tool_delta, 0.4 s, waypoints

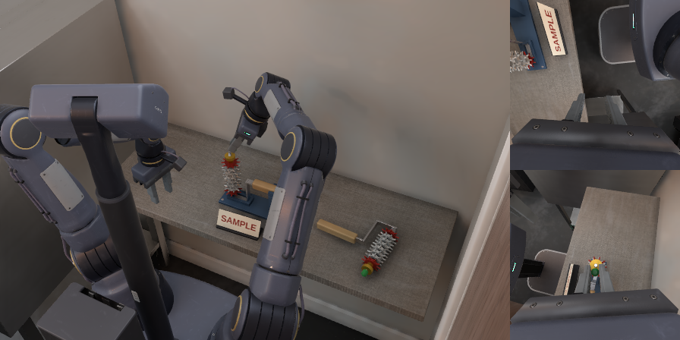R -101 975 1112, -49 87 8, 17 0 99, 14. L -287 1006 970, 0 100 0, -62 0 -79, 38. Base. Camera 1192, -3 69 72, 100 4 0

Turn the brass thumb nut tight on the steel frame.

R500500500499500501486 L492527525500500469500 B500501500
